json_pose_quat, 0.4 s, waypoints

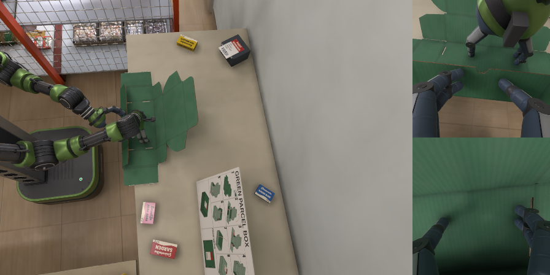R 629 -50 819, 18 -2 -98, -2 -100 2, 112, tips 0 -65 146, 12 64 147, -12 64 146. L 530 -18 863, 76 2 -65, 1 -100 -2, 59, tips 0 38 146, 12 -38 147, -12 -38 146. Base. Camera 749 -535 2103, 12 30 -95, 99 -14 8
{"right": {"position": [0.629, -0.050, 0.819], "rotation": [0.009, 0.996, -0.011, 0.089], "gripper": 0.112, "thumb": [0.000, -0.065, 0.146], "index": [0.012, 0.064, 0.147], "middle": [-0.012, 0.064, 0.146]}, "left": {"position": [0.530, -0.018, 0.863], "rotation": [0.011, -0.908, -0.002, -0.418], "gripper": 0.059, "thumb": [0.000, 0.038, 0.146], "index": [0.012, -0.038, 0.147], "middle": [-0.012, -0.038, 0.146]}, "base": [0.000, 0.000, 0.000]}

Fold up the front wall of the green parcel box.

{"right": {"position": [0.627, -0.051, 0.809], "rotation": [0.012, 0.996, -0.010, 0.087], "gripper": 0.113, "thumb": [0.000, -0.066, 0.145], "middle": [-0.012, 0.062, 0.148]}, "left": {"position": [0.549, -0.018, 0.856], "rotation": [0.008, -0.916, 0.005, -0.402], "gripper": 0.060, "thumb": [0.000, 0.039, 0.146], "index": [0.012, -0.038, 0.146]}}
